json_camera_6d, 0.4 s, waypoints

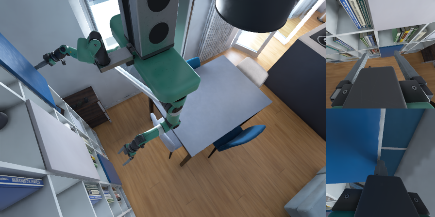R -872 -281 1133, -88 47 7, -41 -83 39, 0. L -290 350 1155, -60 62 50, -49 -79 38, 80. Base. Camera 2310, 4 -45 -89
{"right": {"position": [-0.872, -0.281, 1.133], "rotation": [-0.242, -0.317, -0.917, -0.407, -0.825, 0.392], "gripper": 0.000}, "left": {"position": [-0.290, 0.350, 1.155], "rotation": [-0.631, 0.019, -0.776, -0.489, -0.785, 0.379], "gripper": 0.080}, "base": [0.000, 0.000, 0.000]}

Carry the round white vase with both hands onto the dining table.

{"right": {"position": [-0.853, -0.282, 1.135], "rotation": [-0.235, -0.322, -0.917, -0.429, -0.812, 0.396], "gripper": 0.000}, "left": {"position": [-0.289, 0.352, 1.154], "rotation": [-0.631, 0.018, -0.775, -0.489, -0.785, 0.380], "gripper": 0.080}, "base": [0.000, 0.000, 0.001]}
